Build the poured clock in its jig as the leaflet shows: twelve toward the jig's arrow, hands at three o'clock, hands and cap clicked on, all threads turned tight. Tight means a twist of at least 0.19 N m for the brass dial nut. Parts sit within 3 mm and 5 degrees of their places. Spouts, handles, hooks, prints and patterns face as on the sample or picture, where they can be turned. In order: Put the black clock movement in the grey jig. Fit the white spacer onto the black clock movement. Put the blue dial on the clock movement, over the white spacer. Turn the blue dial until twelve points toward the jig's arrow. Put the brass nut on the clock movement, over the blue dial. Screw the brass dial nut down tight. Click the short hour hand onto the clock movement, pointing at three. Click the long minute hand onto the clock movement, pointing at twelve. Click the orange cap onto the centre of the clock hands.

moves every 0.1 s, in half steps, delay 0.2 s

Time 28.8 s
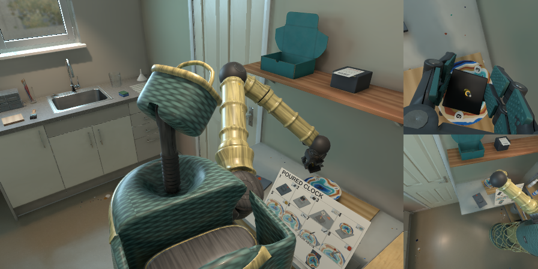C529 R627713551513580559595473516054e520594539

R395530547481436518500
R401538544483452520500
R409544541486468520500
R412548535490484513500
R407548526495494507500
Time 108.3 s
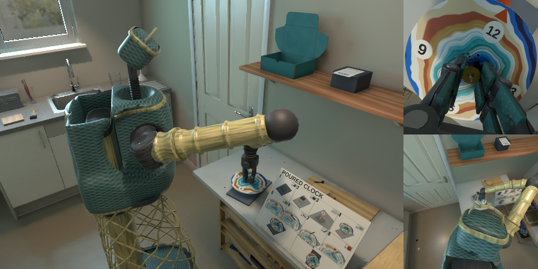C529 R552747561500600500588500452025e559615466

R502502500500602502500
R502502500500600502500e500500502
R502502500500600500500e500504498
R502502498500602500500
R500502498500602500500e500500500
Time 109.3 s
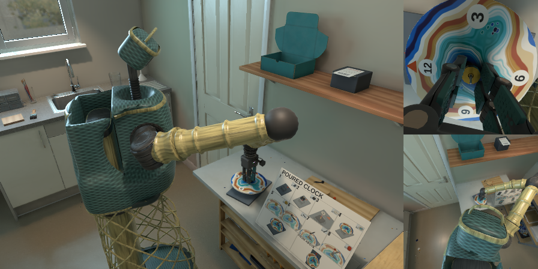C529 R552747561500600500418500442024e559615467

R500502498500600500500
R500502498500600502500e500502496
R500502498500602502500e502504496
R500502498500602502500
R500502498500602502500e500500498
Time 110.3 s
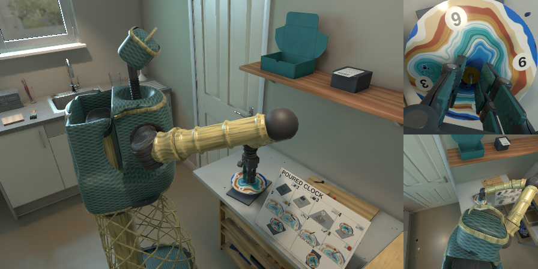C529 R552747561500600500475500597024e559615467

R500500498500602502500
R500500498502600500500e498498496
R500500500500602500500e500502496
R500500500500592500510
R500500500500554500500
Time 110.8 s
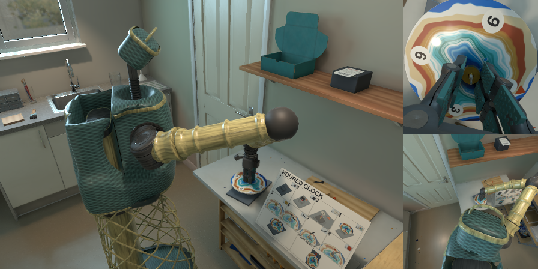C529 R552747561500600500565500576024e559615467

R500500500500518500500
hold
R498500500500490500500
R498500500500452500500e500504496
R500498500500416500500e500506494
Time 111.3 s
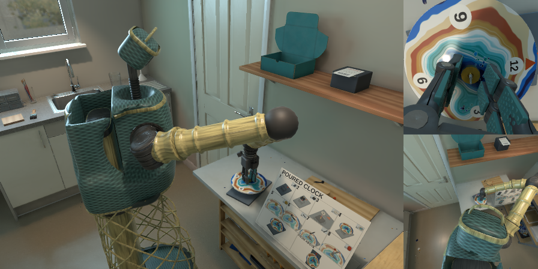C529 R552747561500600500591500541034e559615467

R500498500500402500500
R500498502500398498500e500500500
R500500502500398498500
R500500500500398498500e500502500
R500500500500398498500e500504498
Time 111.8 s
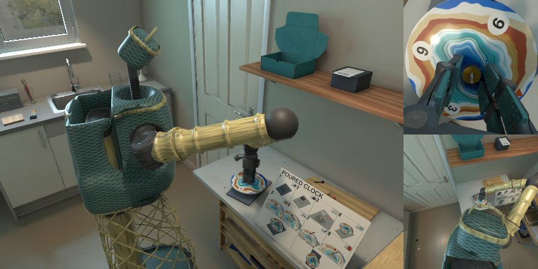C529 R552747561500600500541500591034e559615467

R498500500500400500500e500502500
R498500500498400500500e502502500
R500498502500398498500
R500500502500398498500e500500500
R500500500500398498500e500502500
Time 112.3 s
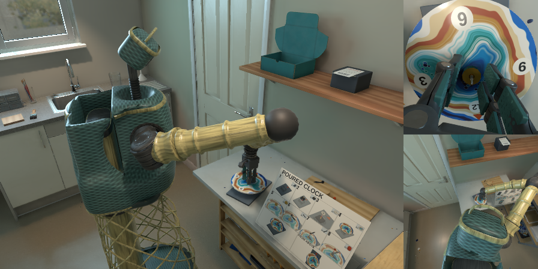C529 R552747561499600500457500590034e559615467

R500500500500398498500e500502498
R500498500500398498500e500500500
R498500500498398500500e500500500
R500500502498400500500
R500500502500400498500e500500500
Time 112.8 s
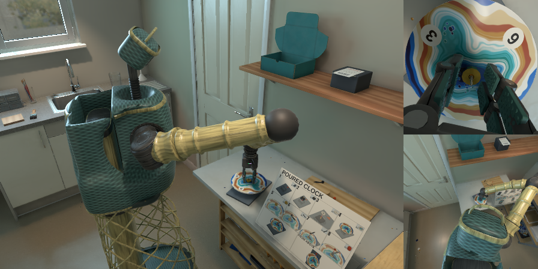C529 R552747561500600500400500506034e559616466

R500498500500398498500e500502494
R498500498500398500500
R500500500500400500500e500500498
R500500502500398498500e502506498
R500500502500398498500
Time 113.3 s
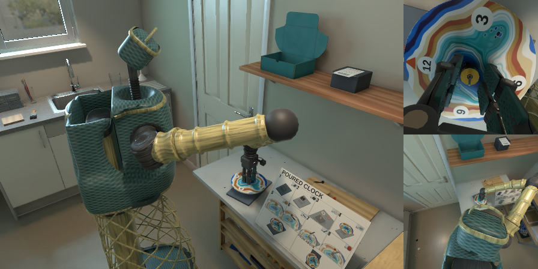C529 R552747561500600500438500422034e559615467

R500498500500400500500e498496500
R500498500500400500500e498500496
R498500500500398498500e500504496
R500500502500398498500
R500500502500398498500e500502500
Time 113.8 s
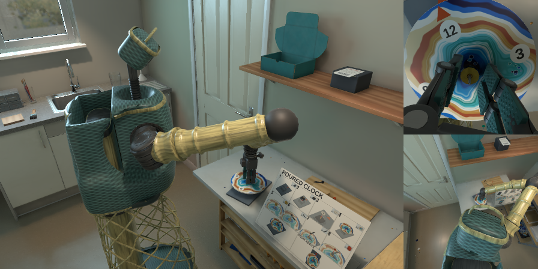C529 R552747561500600500528500404034e559615466

R500500502500398498500
R498500498500398500500e500502498
R500498500498412500500e502506496
R500500500500450500500
hold
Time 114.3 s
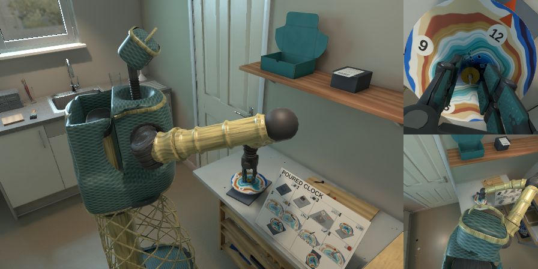C529 R552747561500600500595500469034e559615466

hold
R498500502500500500487
hold
R500500500
hold
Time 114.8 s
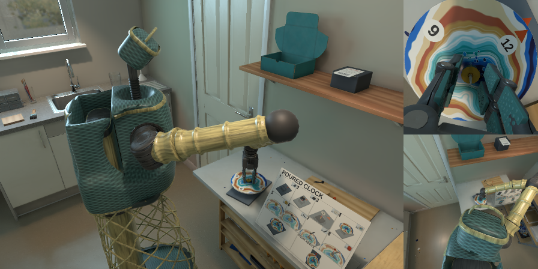C529 R552747561500600501600501491032e559616466

R500500500500502500500
R500500500500532500500
R500500500498572500500e500496506
R500500500498592500500
R500500500500598500500e500500500
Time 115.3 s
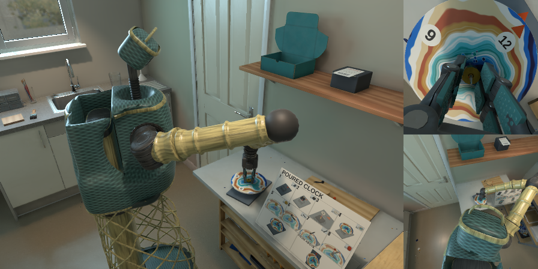C529 R552747561500600501597501474025e559616466

R500500500500600500500
R502500498500600502500e500502498
R502502498500600502500e500502496
R500502498500600500500e500500498
R500502498500602500500e500500502
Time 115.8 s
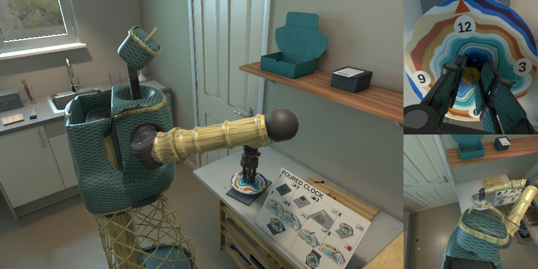C529 R552747561500600500545500411025e559616467

R500502498500600500500e500500500
R500502498500600502500e500502500
R500502498500600502500e502506500
R500502498500600502500
R500502498498600500500e502504502
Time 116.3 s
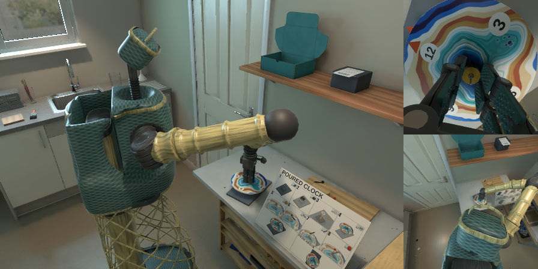C529 R552747561500600500445500416025e559616466

R500502498498600500500
R500502498500600502500e500500500
R500502498500600502500e500502498
R500502498500600500500
R500502498500600500500e500502500
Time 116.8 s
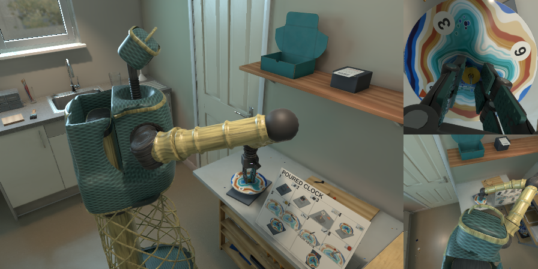C529 R552747561500600500401500486025e559616467

R500502498500600502500
R500502498500600502500e500502498
R500502498500600502500e500504498
R498502498500602502500e500504498
R498502498500600500500e500500498
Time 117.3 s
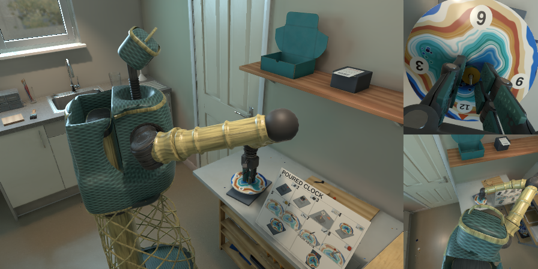C529 R552747561500600500438500579025e559616467

R498502500500600500500
R500502500500580502510e502506498
R500502500500542502500
hold
hold
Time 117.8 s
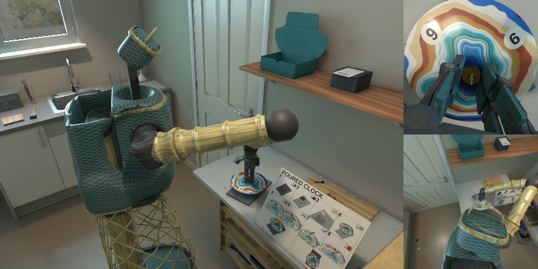C529 R552748561500600499514501599028e559616467

R498498502502480500500
R498498502500440498500e500500500
R500498500500408498500
R500500500500398500500e500500500
R500500500500400500500
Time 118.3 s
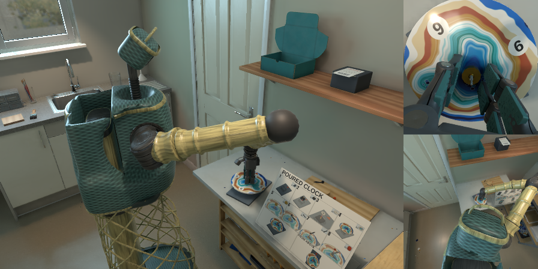C529 R552748561500600500499500600035e559617466

R500500500500400498500e500500500
R500498500500398498500e500502500
R498500500500398498500
R500500502500398498500e500500502
R500500502498398498500e500502500
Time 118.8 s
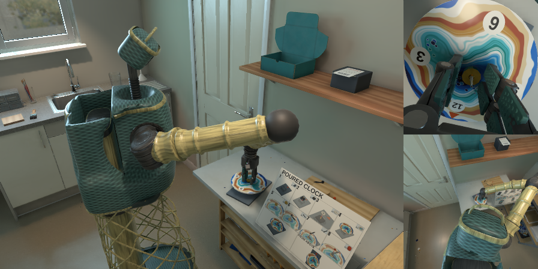C529 R552748561500600500412500548035e559616466

R500500500498418500500
R500498500500458500500
hold
hold
hold
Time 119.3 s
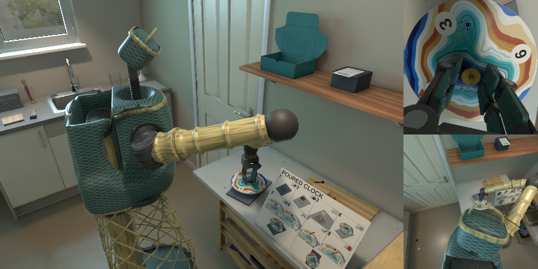C529 R552748561500600500401500483035e559616467

R500500502500500500465
R500500502500504500500
R498500502500524500500e502504498
R500500500500544500500
R500500500500548500500
R500500500500544500500e500502498
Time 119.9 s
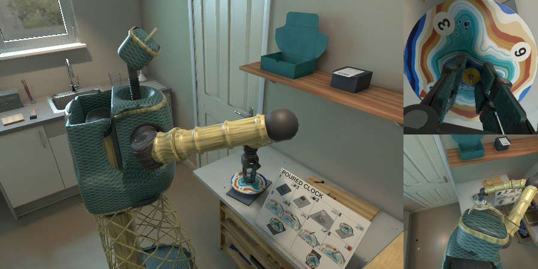C529 R552748561500600500400500490024e559616467

R500500500500542502500
R500500500500542502500
R500500500500540500500e500502500
R500500502500540500500
R500500502500540502500
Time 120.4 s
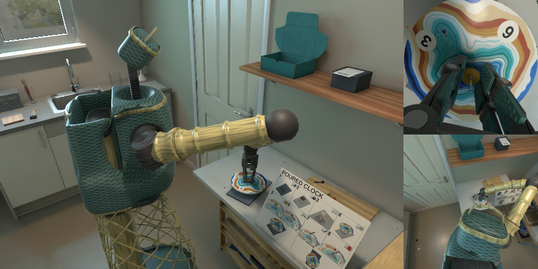C529 R552748561500600500405500532024e559616467

R500500500500542500500e500500500
R500500500500542500500
R500500500500540502500
R500500500500540500500e502504498
R500502500500540500500
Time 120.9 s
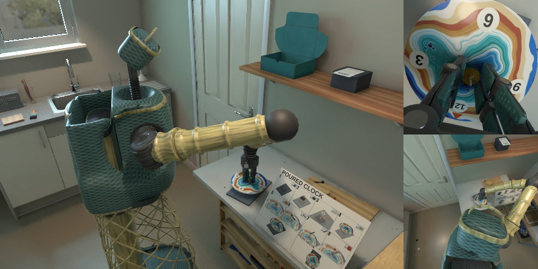C529 R552748561500600500423500563024e559616467

R500500500500540500500
R500500500500542500500
R500500500500542500500e500502498
R500500500500540500500
R502500500500530500500
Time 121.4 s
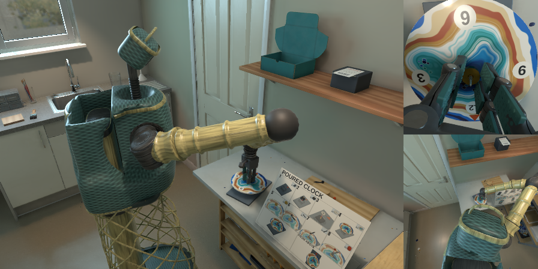C529 R552748561500600500456500590024e559616467

R502500500500520500500
R500500500500494500500
hold
hold
hold
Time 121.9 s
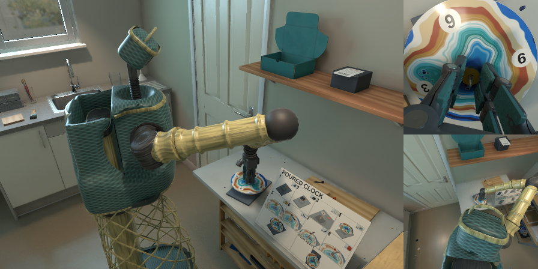C529 R552748561500600500473500596024e559616467

hold
R500500500500506500500
R500500500500514500500e500504498
hold
hold
hold
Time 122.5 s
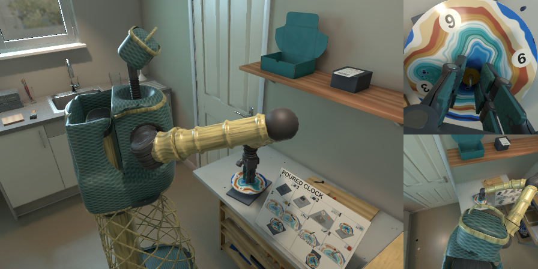C529 R552748561500600500475500597024e559616467

R500500500500506500500
R500500500500510500500
R500500500500510500500
hold
hold
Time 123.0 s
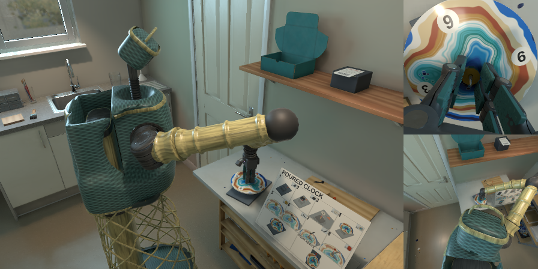C529 R552748561500600500480500598024e559616467

R500500500500502500515
hold
hold
hold
hold
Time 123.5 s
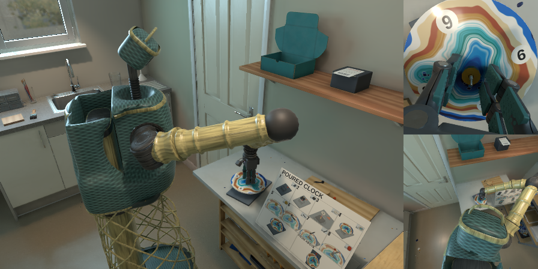C529 R552748561500600500482500598039e559616467

hold
hold
R498500500
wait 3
R498486502
R500470502
R506444504500498500500e486472484
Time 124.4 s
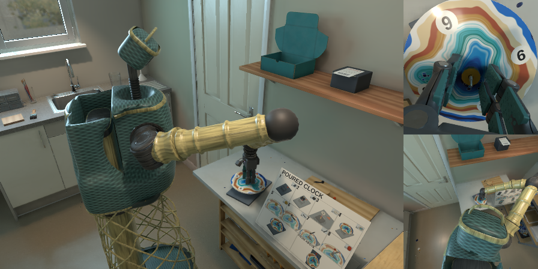C529 R552748561500600500482500598039e559616467

R516422506496492500519e482464482
R538414510490480504500e484460498
R562422517484468508500e494470520
R584444521478454510500e506486544
R598470521474446510500e517506564
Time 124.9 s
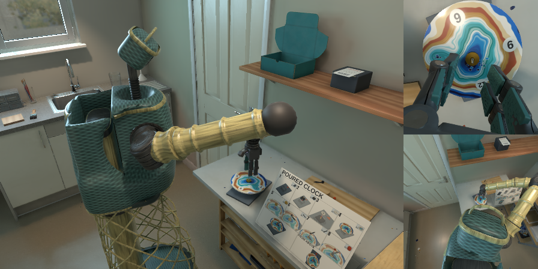C529 R556731562499600497475503597055e556607465

R606494517474444510500e523520576
R608512513474442510500e523526584
R608526513472442508500e523534590
R608532513472442506500e521538592
R606536515472442506500e517540592
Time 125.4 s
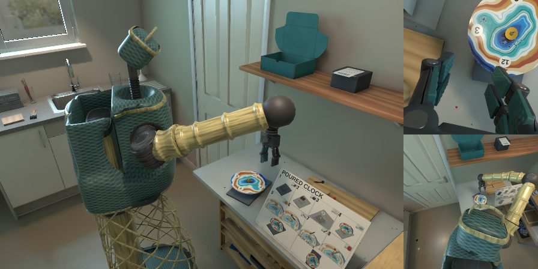C529 R580723567495597476436516575058e560609481

R606538515472440508500e513544590
R606538515472440508500e509546588
R606538515474442506500e507548586
R604536519474442506500e503548582
R606536521472440506500e499550580
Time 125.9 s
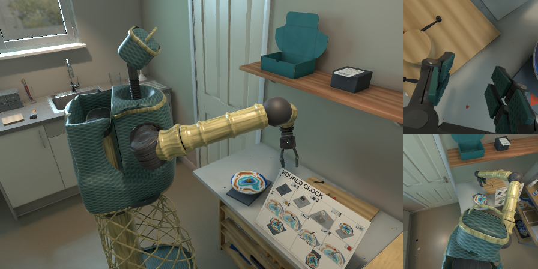C529 R612733570508587451404520520058e564621505

R604534525474440506500e497552576
R602534525474440506500e495554566
R588530521476444506500e495548554
R570528515480452504500e496536538
R546524506486468502500e498528524
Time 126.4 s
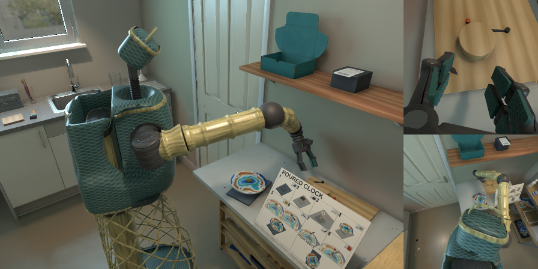C529 R640742576530575441407508464058e564636526

R526518498492482500500
R510512498
hold
R500500500
hold
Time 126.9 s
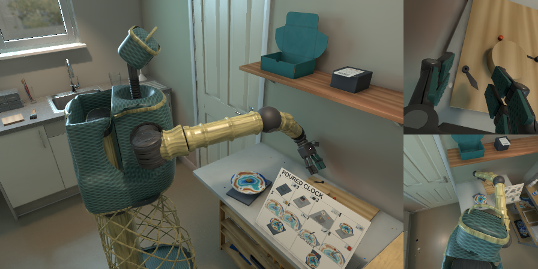C529 R651747578542570442419499441058e564643532

R500500500500500500469
R504504496
R510510490
R518520480
R524528474502498500500
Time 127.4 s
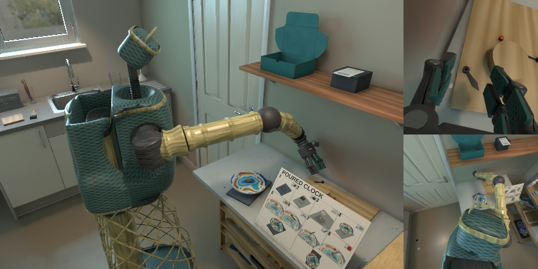C529 R652747577542569442419500441053e564643532

R524532474
R520528476
R516520480
R512516484e504520492
R508512488e502514490
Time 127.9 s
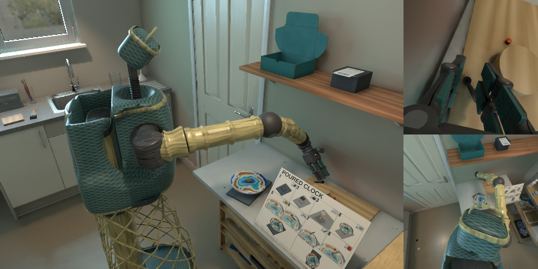C529 R658755571543570443420500440027e565649530

R504508492
hold
hold
R500498502500500498482
R500500500
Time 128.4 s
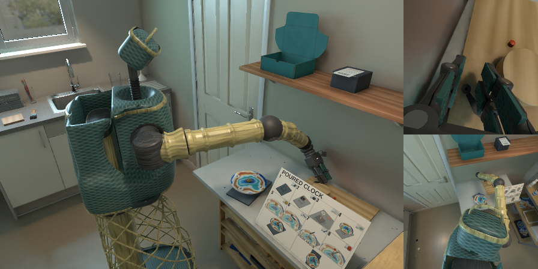C529 R660758568543570443420500440027e565652528

hold
hold
hold
R500500500500500502495
hold
hold
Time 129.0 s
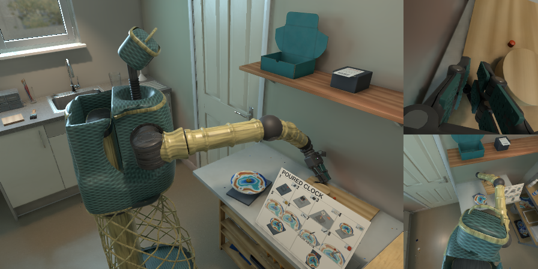C529 R660757568543570443420501440014e565651529

hold
hold
R500486500
R498466500500498500500
R494436498500492502500e502440474
R484416496500484506500e502418452
